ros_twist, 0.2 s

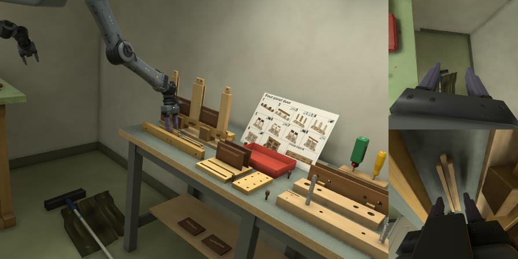R 364 -560 843, -10 -23 -97, 92 -38 -1, 46. L 454 395 1038, 57 23 -79, 68 -67 30, 58. Base. Camera -1214 -1075 1452, 91 23 -34, 28 -95 12

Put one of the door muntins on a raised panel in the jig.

right_twist: {linear: {x: -0.003, y: -0.012, z: -0.059}, angular: {x: 0.00, y: 0.00, z: 0.00}}
right_gripper: {position: 0.046}
left_twist: {linear: {x: 0.000, y: 0.000, z: 0.000}, angular: {x: 0.00, y: 0.00, z: 0.00}}
left_gripper: {position: 0.058}
cmd_vel: {linear: {x: 0.000, y: 0.000}, angular: {z: 0.00}}
